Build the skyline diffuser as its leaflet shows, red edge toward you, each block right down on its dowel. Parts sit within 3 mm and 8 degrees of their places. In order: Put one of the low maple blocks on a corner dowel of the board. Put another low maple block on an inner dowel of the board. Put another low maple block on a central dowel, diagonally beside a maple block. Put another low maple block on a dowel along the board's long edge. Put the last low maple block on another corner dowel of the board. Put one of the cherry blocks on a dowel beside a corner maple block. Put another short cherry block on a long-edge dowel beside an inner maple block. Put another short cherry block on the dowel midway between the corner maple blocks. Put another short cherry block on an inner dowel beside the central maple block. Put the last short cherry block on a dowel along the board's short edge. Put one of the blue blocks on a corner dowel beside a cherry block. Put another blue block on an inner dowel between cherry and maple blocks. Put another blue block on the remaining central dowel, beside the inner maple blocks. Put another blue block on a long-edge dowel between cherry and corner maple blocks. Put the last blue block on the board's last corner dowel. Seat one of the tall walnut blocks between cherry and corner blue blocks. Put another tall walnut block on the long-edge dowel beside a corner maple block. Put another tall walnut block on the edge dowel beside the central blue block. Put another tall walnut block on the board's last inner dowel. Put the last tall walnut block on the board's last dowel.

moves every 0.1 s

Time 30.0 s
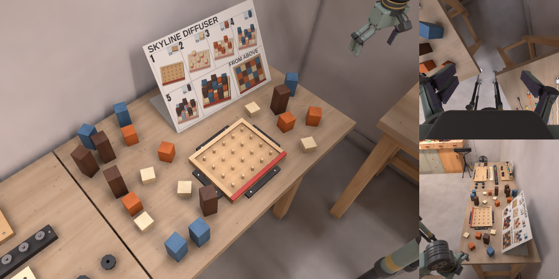C553 R630667463500600500595500530120e706635422

hold
B500502502
B501506506
B503513511
B504519516
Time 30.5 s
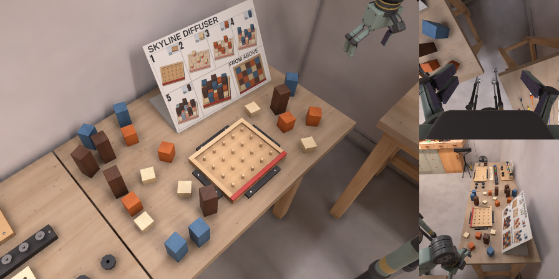C553 R623667462500600500595500532120e701635422

B505525521
B506530526
B506534530
B507537533
B507540535
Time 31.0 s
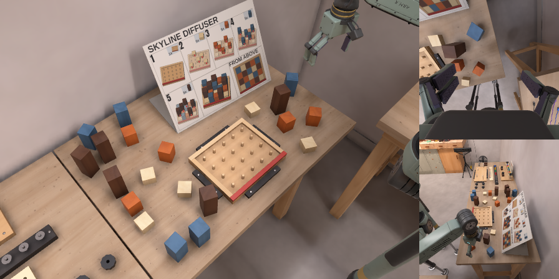C553 R589667453500600500591500542120e672635422

B507541537
B507542537
B508541536
B507539534
B507537533
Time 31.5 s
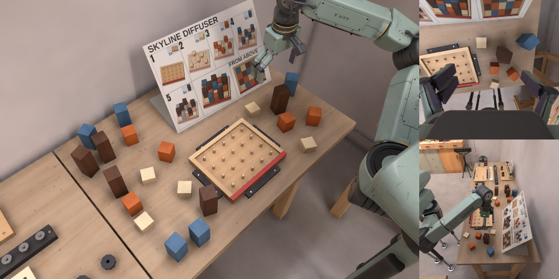C553 R547668436500600500584500554120e634635417

B506533529
B505529525
B504524521
B504518517
B503511511
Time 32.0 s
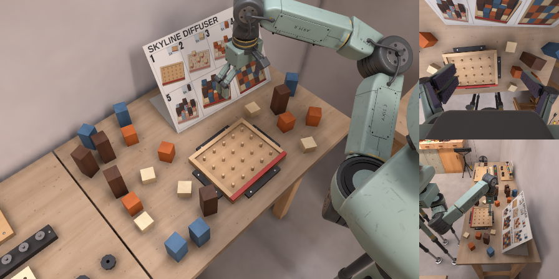C553 R524667424500600500579500561120e610635411

hold
hold
hold
hold
hold
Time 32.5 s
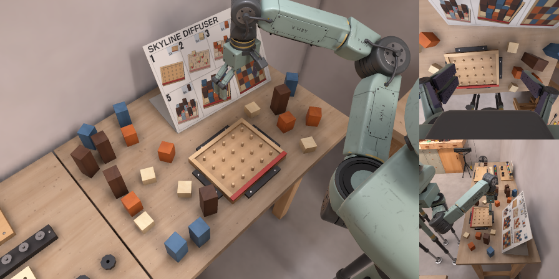C553 R523667423500600500579500561120e608635411

hold
hold
R505507506500506500460
R512514513500510500460
R518521520500509500460
R521526525500506500460
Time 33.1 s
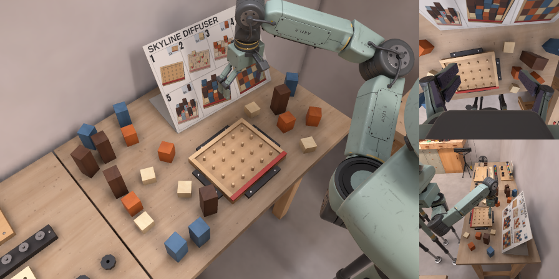C553 R528673428500600500585500553110e612638411

R522530526500503500460
R521533525500501500460
R518537521
R515540516
R510539511e511518501
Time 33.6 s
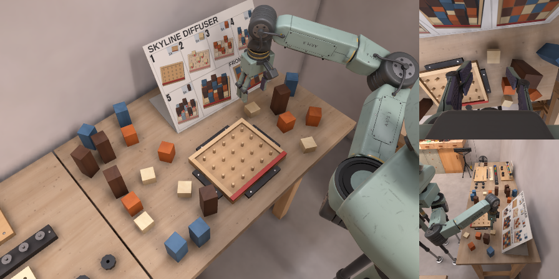C553 R538692440500600500586500550065e621649412

R506534506e507514501
R502524502e504510501
R500515500
R500506500
hold
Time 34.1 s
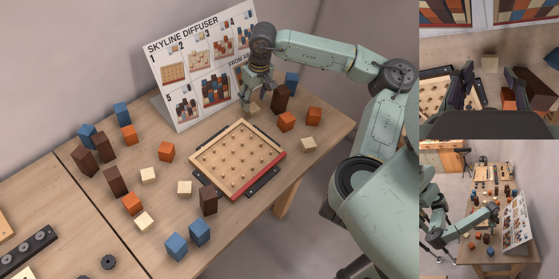C553 R539703442500600500586500550062e624654412

hold
hold
R501510500500499500500
R501520501500499500488
R501521501
R500516500500500500470
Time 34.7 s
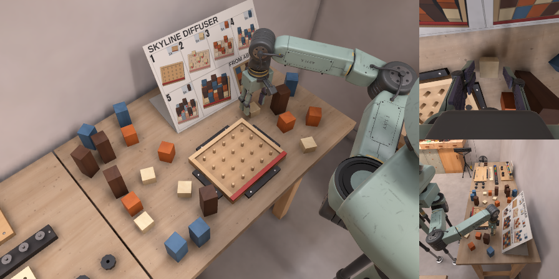C553 R540709442500600500586500551054e625657412

R500509500
R500504500
hold
hold
R502487493500496500500
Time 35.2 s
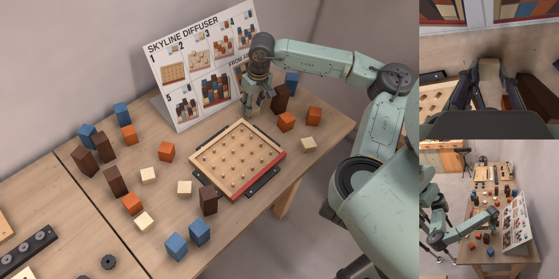C553 R540712442500600500586500551039e625659413

R504475484500491500500
R506476475500487500500
R508483467500485500500
R510488458499490500500
R512489450
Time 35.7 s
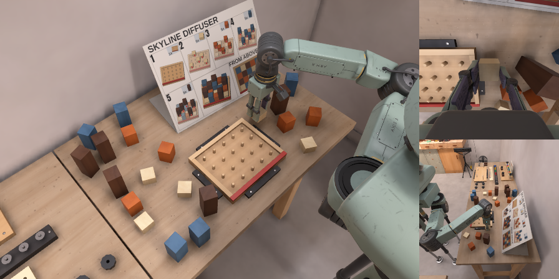C553 R543702427500600501574500567039e631655408

R513490446
R513491446
R513495449e515491486
R511500456
R507505468
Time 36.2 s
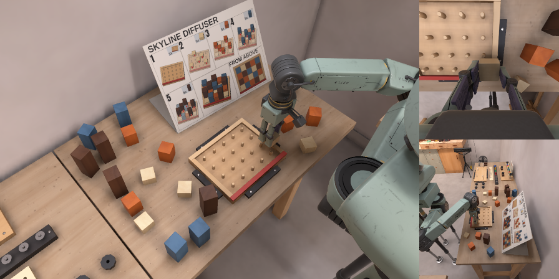C553 R549698400500600501574500567039e639650401

R503509483
R501508494499500500500
R501504499
R500502500
R500502500
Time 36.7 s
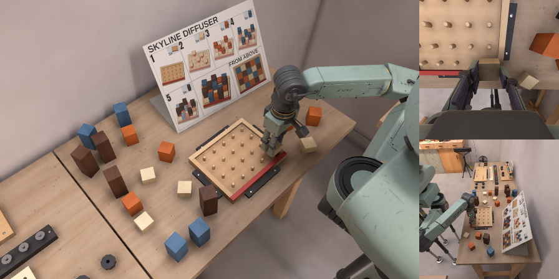C553 R550701395500600500574500567039e640652400

hold
hold
hold
R500502500
R500505500
R500508500
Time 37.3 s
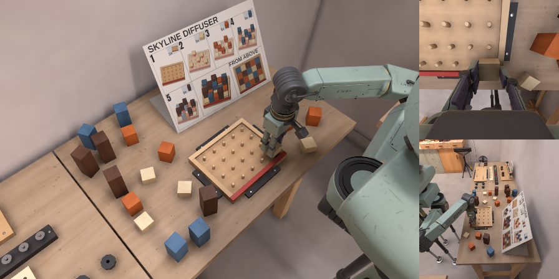C553 R550703395500600500574500567039e640652400

R499510500
R499512500
R500511500
R500506500
hold
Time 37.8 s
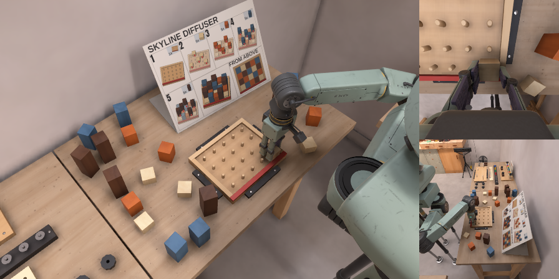C553 R550707395500600500574500567039e640655401

hold
R501502500500500500510
R501501500500500500507
hold
hold
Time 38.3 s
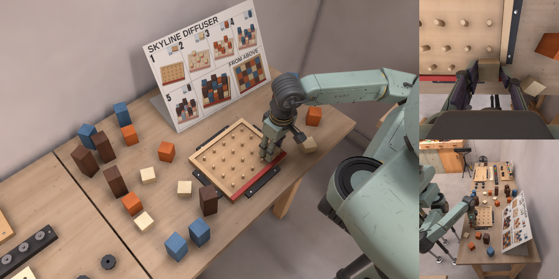C553 R550707395500600500574500567047e640655401

hold
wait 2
R501490501500504500500
R503481501500508500500
R506483502500512500500
R508491502500515500515
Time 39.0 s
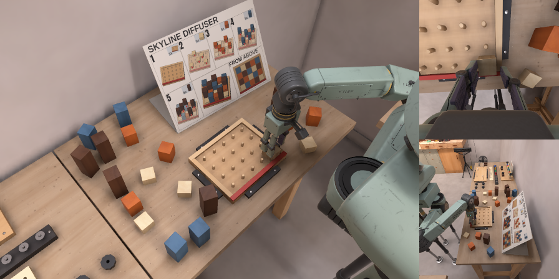C553 R552702396500600500581500559047e642652399

R508495503500517500500e508490488
R508496503500517500500e508489487
R508496502500517500500
R510496503500516500500
R520495506500512500500
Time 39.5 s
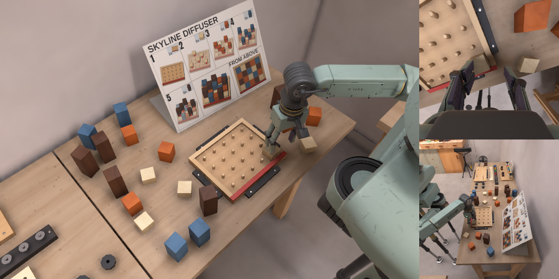C553 R557699397500600500595500531062e646647392

R531493510500507500500
R541494512
R544497513e529515464
R539506512500500499500e524504462
R530514509e517501469
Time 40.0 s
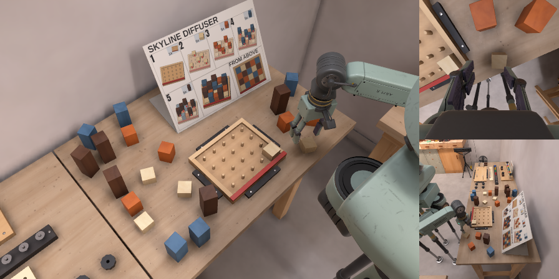C553 R577698403499600500597501525062e661653374

R518515505e510503482
R507512502e504504494
R501507501
hold
hold
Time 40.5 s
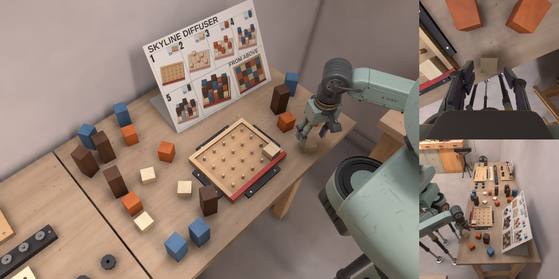C553 R581703404500600500597500525062e664655370

hold
R499510500
R499520500500501500488
R499521500
R500516500500500500469
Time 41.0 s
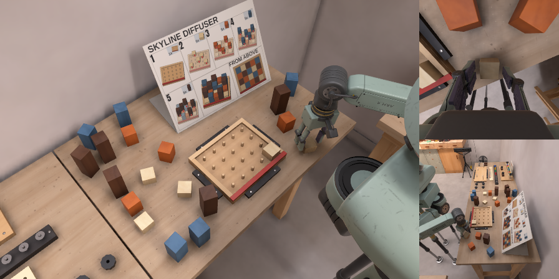C553 R581710405500600500597500524052e664658371

R500509500
hold
hold
R496487499500496500500
R492474499500491500500
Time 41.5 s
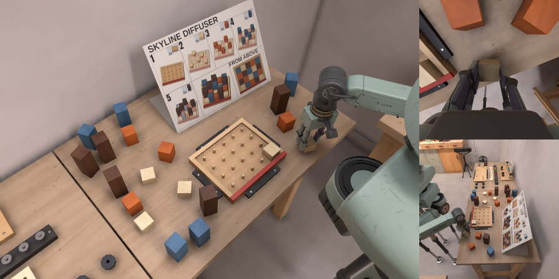C553 R580708404500600500596500528039e664658371

R489474500500486500500
R487482500499484500500
R486487500500482500500e490495516
R486490500500482500500
R486493500500483500500
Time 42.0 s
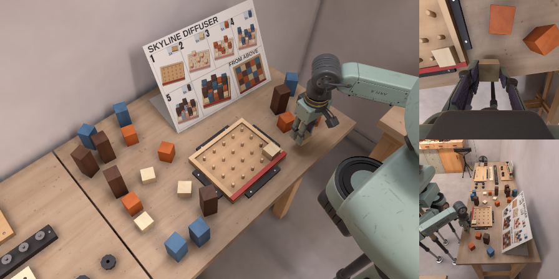C553 R573699404500600500583500556039e659655379

R483493500500484500500
R472493499500489500500
R460493499500495500500
R452495499e460477534
R450497499e458478531
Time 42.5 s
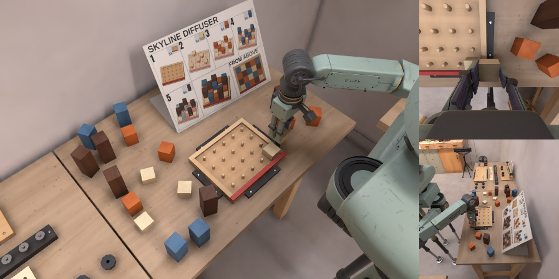C553 R554696404501600500574499567039e645648395

R450499498500500501500e456483529
R450501498e454487528
R455505499e459492523
R462508499e464502521
R475510500e476513518
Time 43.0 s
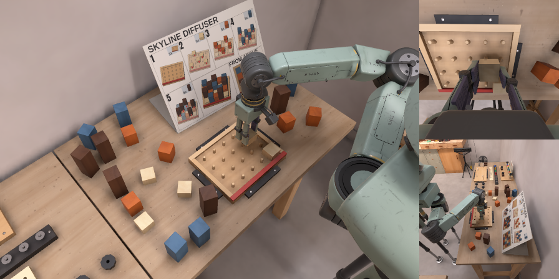C553 R530699404501600500574499567039e621642409

R488510500e489516512
R496507500e497511506
R499504500
R500503500
hold
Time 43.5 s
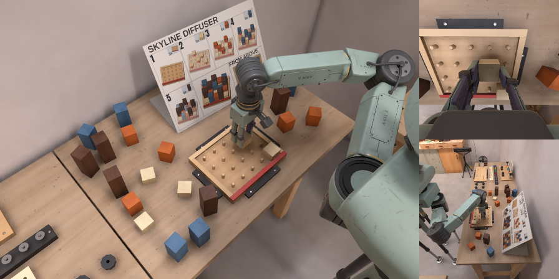C553 R528702404500600500574500567039e618647413

R501501500
hold
hold
hold
R500502501
R500504501500499500500
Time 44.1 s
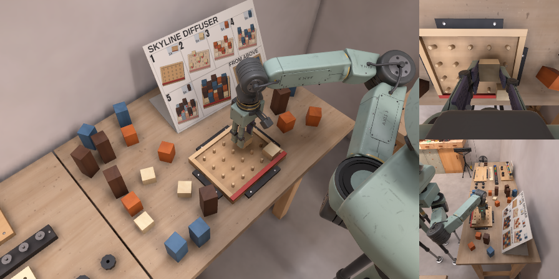C553 R529702404500600500574500567039e618647413

R500508500
R500511500
R500512500
R500511500
hold
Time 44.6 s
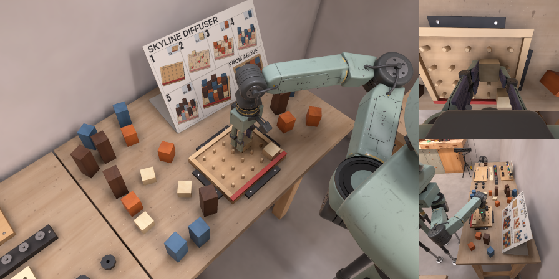C553 R528707404500600500574500568039e618650413

hold
R500502500500500500510
R500501500500500500508
hold
hold
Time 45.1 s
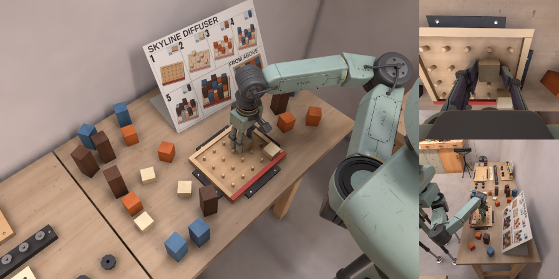C553 R529708404500600500574500568047e618650413

hold
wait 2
R499486499500504500500
R497475497500508500500
R494478495500513500500
R492488493500516500515
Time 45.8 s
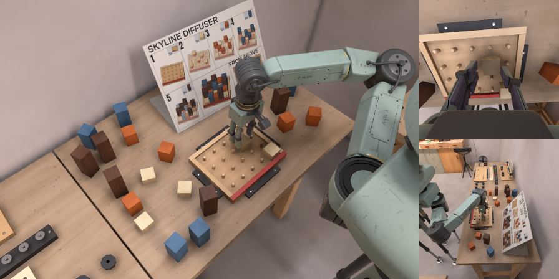C553 R527700403500600500581500559047e617645412

R492494493500518500500e491494501
R492496493500519500500e490501504
R492497493499518500500e490501504
R492498492500518500500e490495501
R492499492500519500500e490498502
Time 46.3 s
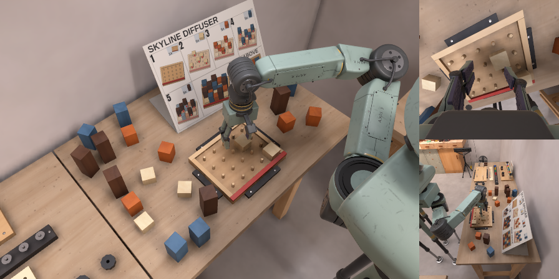C553 R523698399500600500596500528062e612643413

R492499492500519500500e489504505
R491499493500518500500e489501504
R488499490500517500500e486496503
R477499480500510500500e470504509
R465500469e453504511
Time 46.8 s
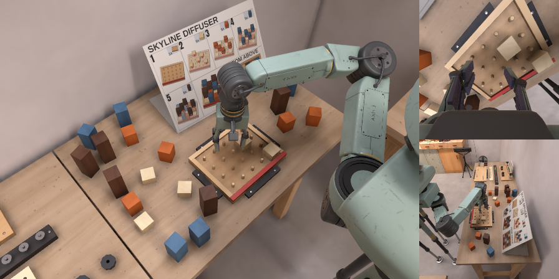C553 R516697393500600500600500499062e602643416

R459501465
R459500464500500500500e444499503
R461500464e444508502
R461503465
R463507467
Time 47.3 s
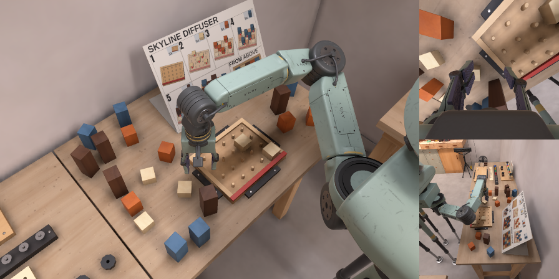C553 R494698374501600500600499498062e572644418

R469510472
R480511483
R492511493
R498507499
R500503500
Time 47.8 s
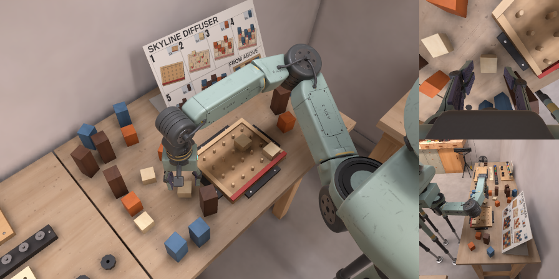C553 R484703366501600500600499498062e559645415

hold
hold
R500510500
R499519500500500500488
R499520500
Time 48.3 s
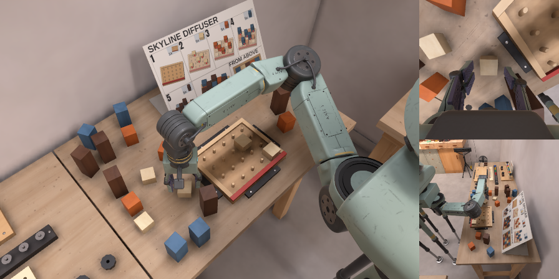C553 R484707366500600500600500498061e559647416

R500516500500500501469
R501509500
R500504501
hold
hold
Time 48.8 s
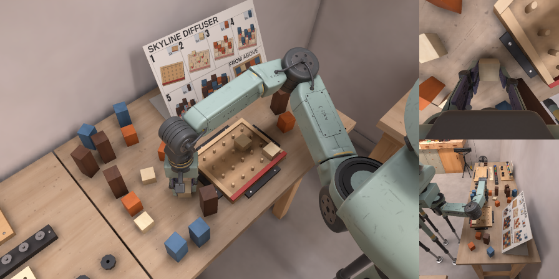C553 R484712366500600500600500498039e559649417

R502492502500494500500
R505483503500487500500
R508482504500484500500
R508487504500482499500
R508492504500482499500
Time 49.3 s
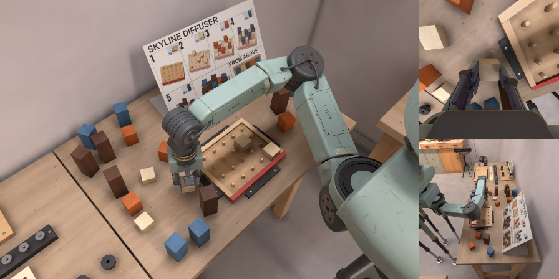C553 R487705367500600500598501521039e562648417

R508493505500482500500
R508494505500481500500
R508494505500481500500
R508495504500482500500
R510495505500482499500
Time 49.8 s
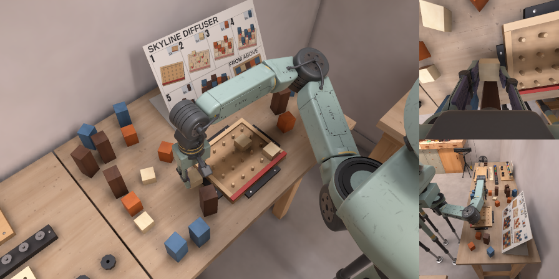C553 R491702370499600500585501553039e567651419

R515493508500485499500
R521491512500489500500
R532489518500494500500
R542488523e548500503
R546489525e560489497
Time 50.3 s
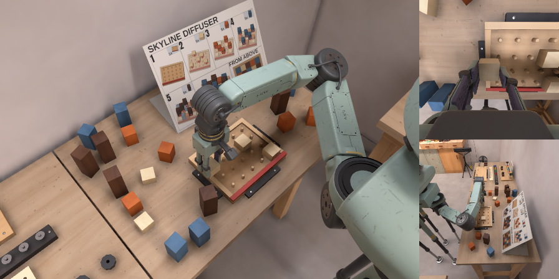C553 R506697378499600500574501567039e583653421

R546492526500500499500e560491493
R544495525e556503493
R538500521e549504491
R525505514e535496490
R514508507e521494492
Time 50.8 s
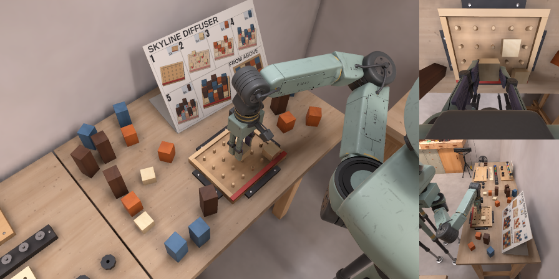C553 R526695389500600499574501567039e611652417

R505507502e509497497
R501505501
hold
R500502500
hold
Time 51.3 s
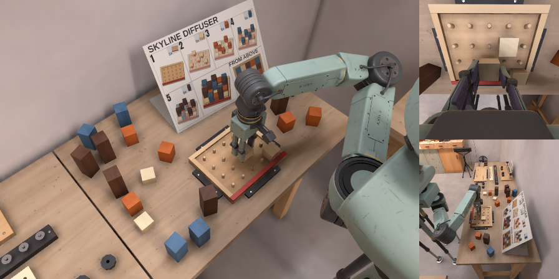C553 R528698389500600500574500567039e613651416

hold
hold
R500502500
R500505500
R500510500
R500514499
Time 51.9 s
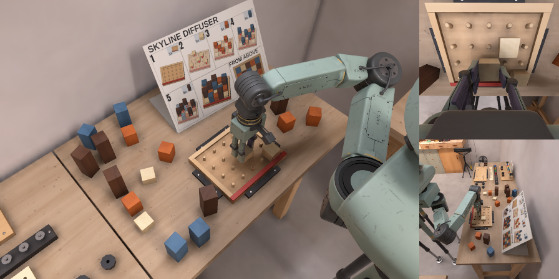C553 R528700389500600500574500567039e613652416

R500514499
R500513500
R500512500
R500510500
R500506500
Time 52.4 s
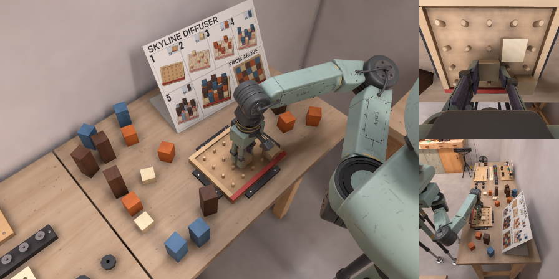C553 R528707389500600500574500567039e613656417

hold
R500503500500499500500
hold
hold
R500502500500500500510
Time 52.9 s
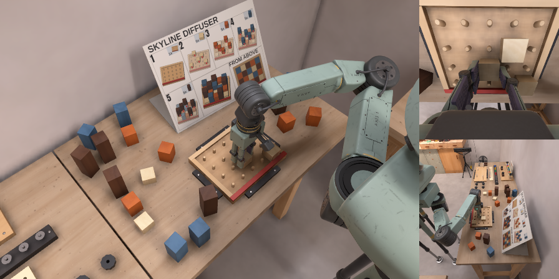C553 R528707389500600500574500567039e613656417

R500501500500500500508
hold
hold
hold
hold
hold
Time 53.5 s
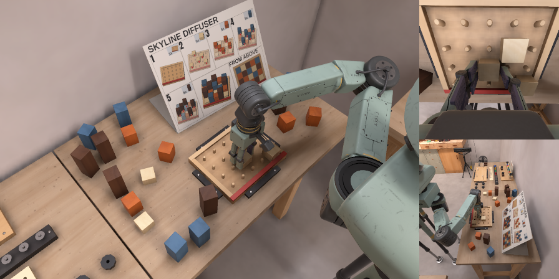C553 R528707389500600500574500568047e614656417

R497483500500502500500
R493467499500505500515
R487470497500511500500
R481483496500516500500
R478492496500518499500
